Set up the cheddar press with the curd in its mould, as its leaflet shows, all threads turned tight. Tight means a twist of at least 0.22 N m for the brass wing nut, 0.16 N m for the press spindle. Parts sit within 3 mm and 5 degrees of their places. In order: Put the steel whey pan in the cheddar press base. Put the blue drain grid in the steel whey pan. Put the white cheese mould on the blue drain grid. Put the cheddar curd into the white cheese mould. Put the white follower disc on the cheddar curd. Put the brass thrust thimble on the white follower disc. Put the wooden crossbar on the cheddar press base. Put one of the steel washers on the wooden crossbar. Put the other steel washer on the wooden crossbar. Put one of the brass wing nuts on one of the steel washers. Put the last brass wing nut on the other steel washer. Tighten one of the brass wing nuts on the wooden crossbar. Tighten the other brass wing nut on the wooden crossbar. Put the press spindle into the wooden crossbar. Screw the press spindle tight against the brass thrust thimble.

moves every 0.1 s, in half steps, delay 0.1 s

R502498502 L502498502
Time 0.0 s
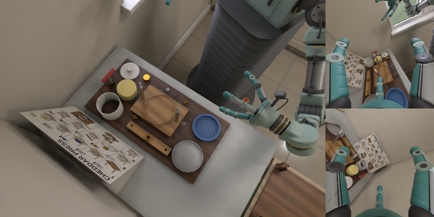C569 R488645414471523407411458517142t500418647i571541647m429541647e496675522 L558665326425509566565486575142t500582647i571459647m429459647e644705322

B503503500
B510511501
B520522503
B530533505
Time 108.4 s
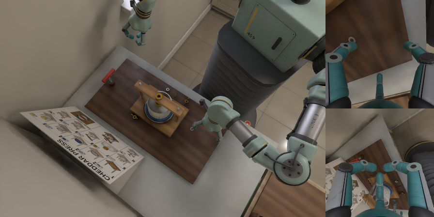C569 R472706410472596493596528490017t500483632i514509632m486508633e494655484 L555745320504600499552498585113t500566647i555468647m445468647e597671268

L494498499t500493500i490506500m510506500
L492498501t500493500i490506500m510506500
L490498501t500492500i490506500m510506499
L490498501t500492500i490506496m510506495
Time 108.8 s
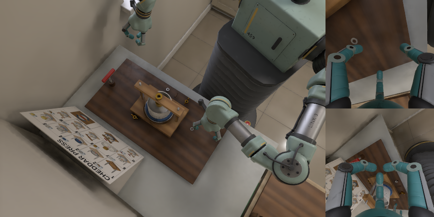C569 R472706410472596493596528490017t500483632i514509632m486508633e494655484 L553745320504600499552498585090t500558647i544475647m457475647e596671269

L488498501500500502500t500491500i490506492m510506491
L488498501t500491500i489506487m512507487
L486496501500502502500t500489496i490506489m510506490
L486496501t500488492i491505493m510505494
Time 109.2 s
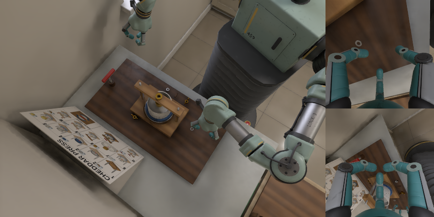C569 R472706410472596493596528490017t500483632i514509632m486508633e494655484 L550745320503600499552499585061t500547647i530483637m471483636e595671270

L486498501t500489488i491505497m509505498
L486498501502500502500t500488489i490506499m505503499
L486498501t500490493i496503500m504503500
L484498501t500492497i496502500m504502500
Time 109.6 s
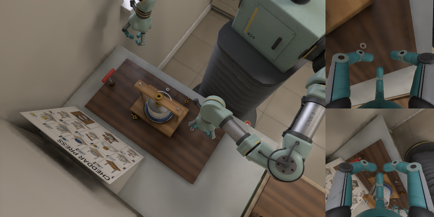C569 R472706410472596493596528490017t500483632i514509632m486508633e494655484 L547745320503600500553499585036t500532634i519489632m480488632e593671271

L484498501500502502500t500494499i498501500
L482498500t500495500e489508509
L482498500t500495500m501501500
L484498501t500498500
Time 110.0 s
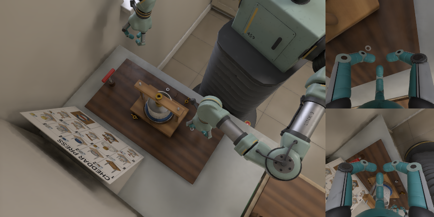C569 R472706410472596493596528490017t500483632i514509632m486508633e494655484 L544745320502600500553499585026t500524632i517490632m483490632e591671272

L484498501t500497499i496502498m504502498
L484496501500500502500t500499500i499501500m501500500
L484496501t500497499i496502498m504502498
L486496499500502502500t500498501i502499501m498499501
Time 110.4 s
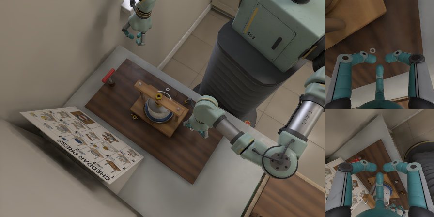C569 R472706410472596493596528490017t500483632i514509632m486508633e494655484 L540745321502600500553499585021t500521632i515491632m485491632e590672273

L486498499
L488500501i502499501
L488502501
L490504501
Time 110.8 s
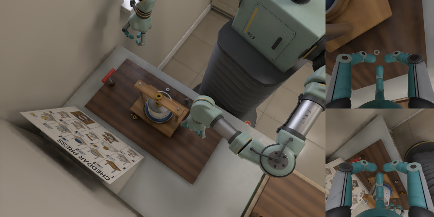C569 R472706410472596493596528490017t500483632i514509632m486508633e494655484 L537745321501600500554500584022t500519633i516491632m484490632e588671274

L490506501500500502500
L492506501
L492506499
L494506499
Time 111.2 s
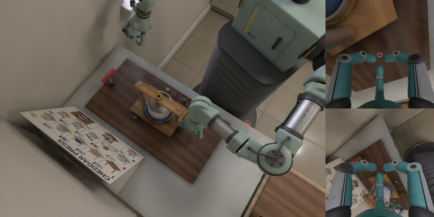C569 R472706410472596493596528490017t500483632i514509632m486508633e494655484 L535747321501600500554500584022t500519633i516491632m484490632e587672275

L496506500
L498506502
L500506500
hold
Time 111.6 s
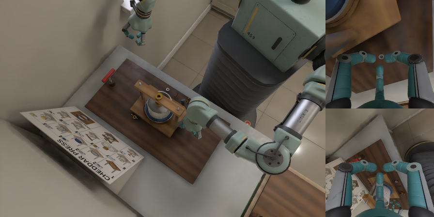C569 R472706410472596493596528490017t500483632i514509632m486508633e494655484 L534748321501600500554500584022t500519633i516491632m484490632e586673276

hold
hold
L508504499
L510512499502502502500
L512518497
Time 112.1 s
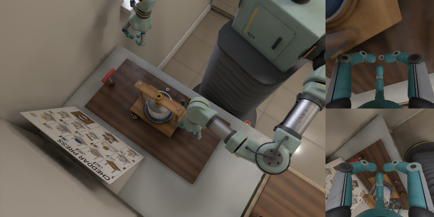C569 R472706410472596493596528490017t500483632i514509632m486508633e494655484 L534749321500600500554500584022t500519633i516491632m484490632e586674276

L508518499
L506514499
L504510500
hold
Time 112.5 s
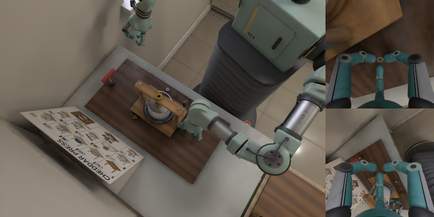C569 R472706410472596493596528490017t500483632i514509632m486508633e494655484 L535753320500600500555500584022t500519633i516491632m483490632e588676276

L502502500
hold
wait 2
L504500500t500494499i496502500m504503500
Lt500494499
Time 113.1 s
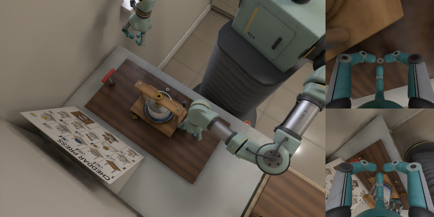C569 R472706410472596493596528490017t500483632i514509632m486508633e494655484 L535753320500600501555500584022t500519633i516491632m484490632e587676276

Lt500495500i496502500
Lt500496500i496502500m504502500
Li496502500m504502500
Lt500496500i496502500
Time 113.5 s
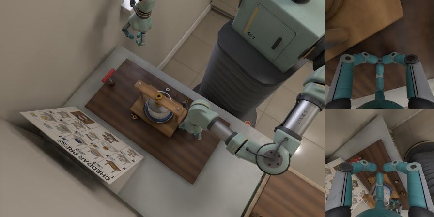C569 R472706410472596493596528490017t500483632i514509632m486508633e494655484 L535753321500600500555500584010t500512632i511493633m488493632e588677276

Lt500500499i499501499m501501499
Lt500498498i496503497m504502497
L502502498i496503496m505503496
L502498500m504502497
L504486500t500497498
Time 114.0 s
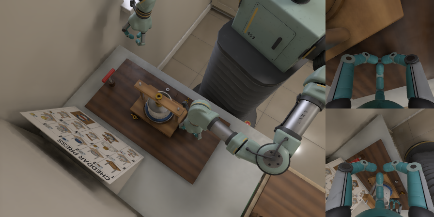C569 R472706410472596493596528490017t500483632i514509632m486508633e494655484 L535753320500600500555500584010t500513632i511494632m488494632e588677276

L504468498
L510436495
L519404492
R504496500 L529374486
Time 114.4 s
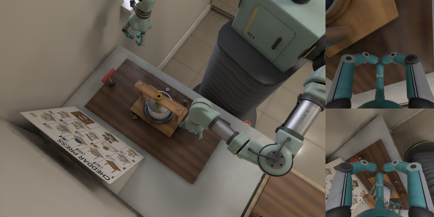C569 R472706410472596493596528490017t500483632i514509632m486508633e494655484 L536747320500600500555500584010t500513632i511494632m488494632e588674275

L531356487e523414470
L515350493
L487352509
L445370527
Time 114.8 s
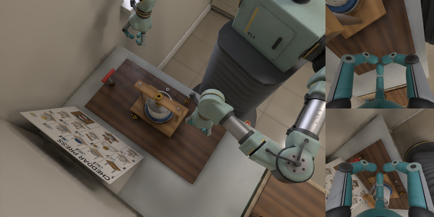C569 R472706410472596493596528490017t500483632i514509632m486508633e494655484 L540722318499600500555500584010t500513632i511494632m488494632e591659270

L414392543
L399420552
L404444548
L433476536
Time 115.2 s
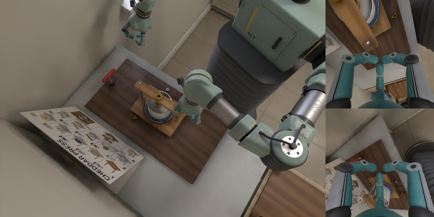C569 R472706410472596493596528490017t500483632i514509632m486508633e494655484 L525704326500600500555500584010t500513632i511494632m488494632e580644277

L462498519
L487508507
hold
hold
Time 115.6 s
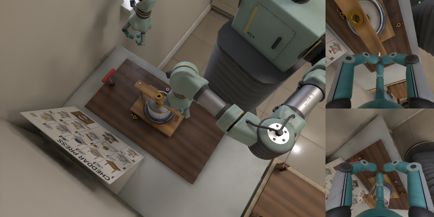C569 R472706410472596493596528490017t500483632i514509632m486508633e494655484 L517703329500600500555500584010t500513632i511494632m488494632e572642284

hold
hold
L504500500
L504504496502498502500
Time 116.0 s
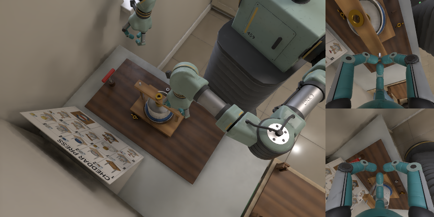C569 R472706410472596493596528490017t500483632i514509632m486508633e494655484 L517703329500600500555500584010t500513632i511494632m488494632e572643285

L504506494
L504506494
L504508498
L504510500
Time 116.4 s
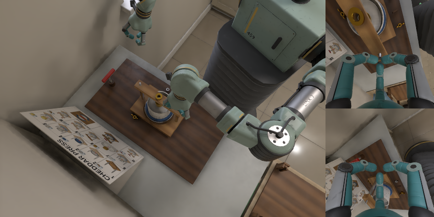C569 R472706410472596493596528490017t500483632i514509632m486508633e494655484 L517705329499600501554499584010t500513632i511494632m488494632e573644284

L504510500
L504510500
L504510500
L504510500
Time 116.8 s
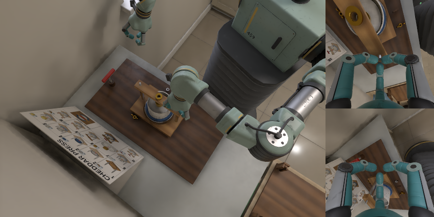C569 R472706410472596493596528490017t500483632i514509632m486508633e494655484 L517707329499600501554500584010t500512632i511494632m488494632e573645284

L504512500e498518502
Re498500500 L504516498
L502496498
Lt500499500i498502500m505502496
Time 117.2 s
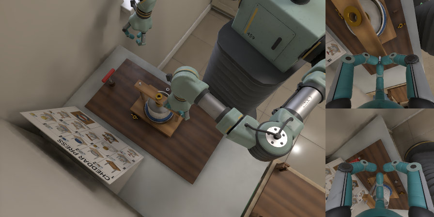C569 R472706410472596493596528490017t500483632i514509632m486508633e494656484 L517709329499600501554500584008t500511631i510494630m489494632e573647284

Lt500499500i498501500m503501499
L506496501i498501500m502501500
Lt500498499
hold
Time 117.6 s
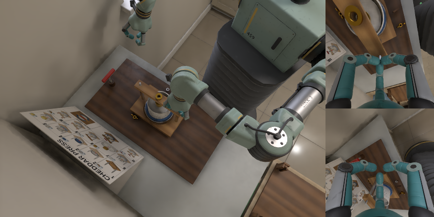C569 R472706410472596493596528490017t500483632i514509632m486508633e494655484 L517707329499600501554500584002t500510631i508496630m493496630e573646284

Lt500498500
L502490500t500502502i502499502m498499502
L504478500t500497502i498501502m502501502
L504476500m502501502
L504482500t500496501i496502501m503502501
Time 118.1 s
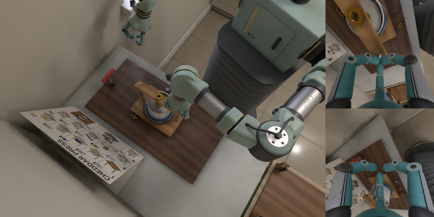C569 R472706410472596493596528490017t500483632i514509632m486508633e494655484 L517705329499600501554500584001t500509632i508496632m492496632e573645284

Lt500499499i499500499m501501499
Lt500497498i496502497m504502497
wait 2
L504498498t500499498i498501498m502501498
L504498496t500506499i504497499m495498499
L506498495t500512500i510494500m490494500
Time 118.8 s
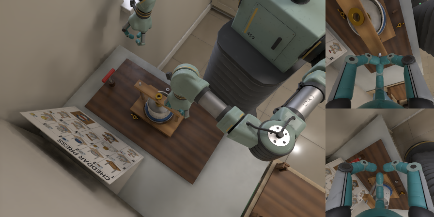C569 R472706410472596493596528490017t500483632i514509632m486508633e494655484 L517704329499600501554499584000t500508633i507496633m493496633e573644284

L507498493500498498500t500513501i511494500m489494500
L509498493
L507498493
L507498493498500500500t500501499i502499500
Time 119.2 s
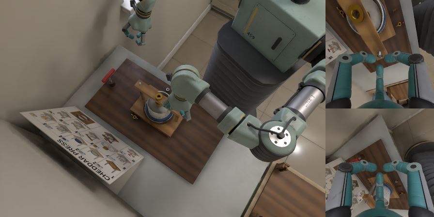C569 R472706410472596493596528490017t500483632i514509632m486508633e494655484 L518704328500600501553499584023t500521633i517490632m483490632e574644283

L507498493
L507498493
L507498493
hold
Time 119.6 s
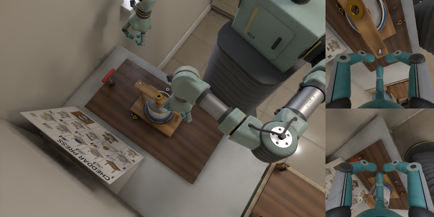C569 R472706410472596493596528490017t500483632i514509632m486508633e494655484 L518704326500600500553500585026t500521632i518490632m482490632e574643283

hold
hold
L504500500
L506506501
L506512501
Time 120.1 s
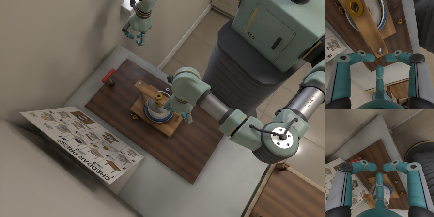C569 R472706410472596493596528490017t500483632i514509632m486508633e494655484 L519704326500600500553500584026t500521632i518490632m482490632e575643282

L504516500
L504518500
L504520500
L504516500
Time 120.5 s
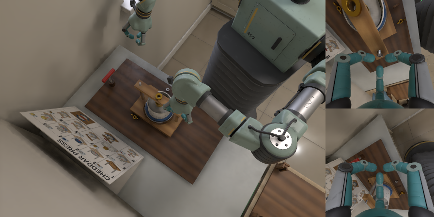C569 R472706410472596493596528490017t500483632i514509632m486508633e494655484 L519707326500600500554500584026t500521632i518490632m482490632e575645282

L502512500
hold
hold
L504498498
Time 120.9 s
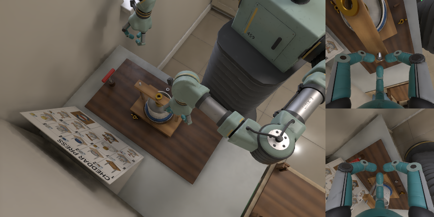C569 R472706410472596493596528490017t500483632i514509632m486508633e494655484 L519710326500600500554500584026t500521632i518490632m482490632e574647282

hold
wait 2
Lt500495500i497502500m503502500
Li496502500m504502500
Lt500495500i496502500
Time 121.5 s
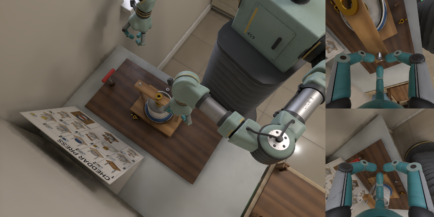C569 R472706410472596493596528490017t500483632i514509632m486508633e494655484 L519710326500600500554500584023t500519632i517490632m483490632e575647282

Lt500496500i496502500m504502500
Li496502500m504502500
Lt500502500i501500500m504502500
Li501499500m504502500
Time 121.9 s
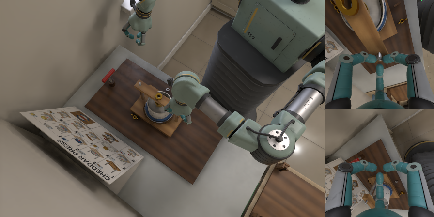C569 R472706410472596493596528490017t500483632i514509632m486508633e494655484 L519710326500600500553500584014t500515632i513492633m487492632e575647282

Li502499500m504502500
Lm504503500
Lm504503500
Lm504503500
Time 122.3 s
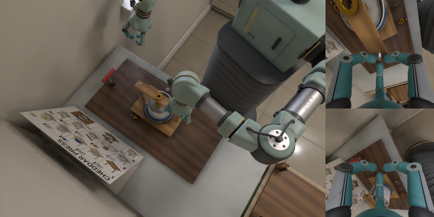C569 R472706410472596493596528490017t500483632i514509632m486508633e494655484 L519710326500600500553500584014t500518632i515491633m491495632e575647282

Lt500499500m502501500
Lt500497499i497502498m502501498
Lt500496500i497502500m502501500
Lt500495500i496502500
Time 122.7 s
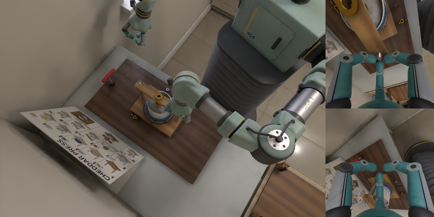C569 R472706410472596493596528490017t500483632i514509632m486508633e494655484 L519710326500600500553500584010t500517632i514492632m495497632e575647282

Lt500496501i497502501
Lt500495500i496502500
Lt500495500i496502500
Lt500495500i496503500
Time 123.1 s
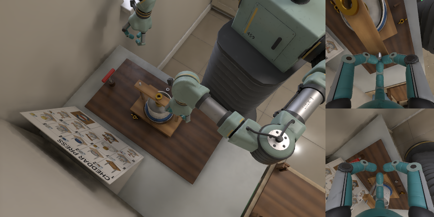C569 R472706410472596493596528490017t500483632i514509632m486508633e494655484 L519710326500600500554500584003t500512633i510494633m496498633e575647282

Lt500495500i495503500
Lt500495499i495503499
Lt500498498i498501498m503502498
Lt500498497i497502496m504503496
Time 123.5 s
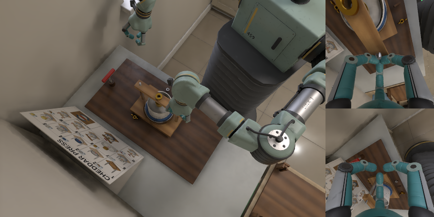C569 R472706410472596493596528490017t500483632i514509632m486508633e494655484 L519710326500600500553500584000t500508634i508495634m495496634e575647282

Lt500497497i496503496m505503496
hold
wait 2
L504496498
L504496496
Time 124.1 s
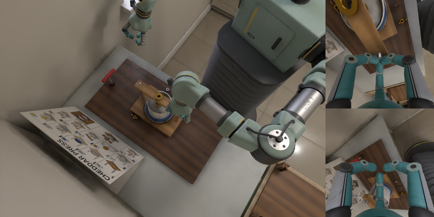C569 R472706410472596493596528490017t500483632i514509632m486508633e494655484 L519710326500600500553500584000t500508633i508496633m495497633e575647282

L504494494
L504486494m504503497
L504476494
L504466496
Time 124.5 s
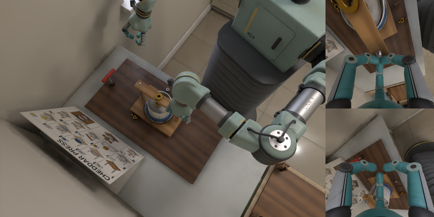C569 R472706410472596493596528490017t500483632i514509632m486508633e494655484 L519709325500600500553500585000t500508633i508496633m495497633e575646281

L504466498
L504476498
hold
hold
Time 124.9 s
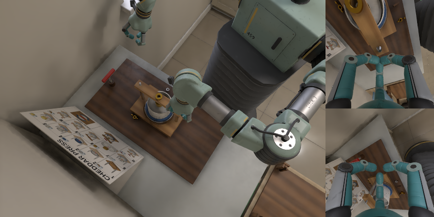C569 R472706410472596493596528490017t500483632i514509632m486508633e494655484 L519704324500600500554500584000t500508633i508496633m495497633e576643281

L504496500
hold
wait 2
L502498502500488500500t500497499i496502498m503502498
L499498506498472500500t500502499i501499498m498499498
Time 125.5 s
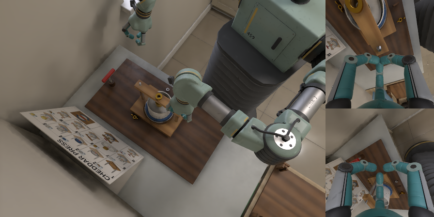C569 R472706410472596493596528490017t500483632i514509632m486508633e494655484 L520704324500600500553500585000t500508633i508496633m495497633e576643281

L497500510498442500500t500508500i505497499m492495499
L495500516500416500500t500509500i507496499m490495499
L492500517500398500500t500507500
L492498517500396500500m495498501e481530516
